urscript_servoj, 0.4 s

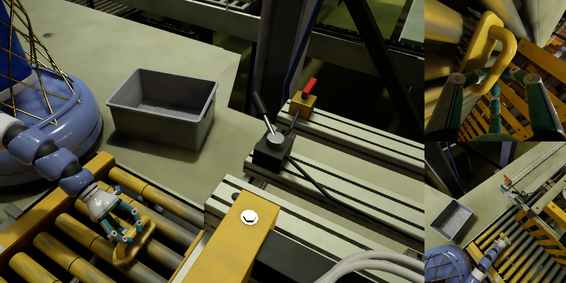R joints -16 -1 6 20 -14 -8 32, 725 -168 141, 81 0 -59, 59 -1 81, 27, tips 0 -22 147, 19 11 147, -19 11 147. Torso joints 168. Camera 1136 -443 935, -36 63 -69, 86 52 2
servoj([-0.2709, -0.0131, 0.1034, 0.3416, -0.2410, -0.1462, 0.5550])
rq_move(206)
set_thumb([0.000, -0.022, 0.147])
set_index([0.019, 0.011, 0.147])
set_middle([-0.019, 0.011, 0.147])
set_torso([0.168])

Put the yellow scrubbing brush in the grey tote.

rq_move(243)
set_thumb([0.000, -0.014, 0.144])
set_index([0.010, 0.006, 0.143])
set_middle([-0.010, 0.006, 0.143])
